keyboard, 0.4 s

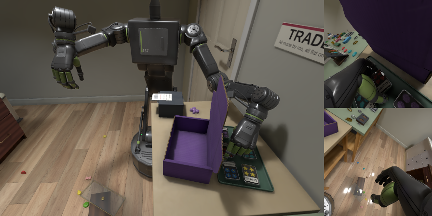R -335 268 576, 3 97 24, -13 24 -96, 36, tips 15 21 124, 21 72 125, 4 72 125, -12 73 122, -28 75 109. L 252 464 398, -15 98 10, 55 0 83, 51, tips 15 0 124, 15 -89 125, 6 -44 74, -10 -40 66, -22 -39 60. Base. Camera 481, 0 56 83, 100 0 0

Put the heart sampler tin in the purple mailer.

L> a1 r4 x21 thumb 1 -6 0 index 0 7 0
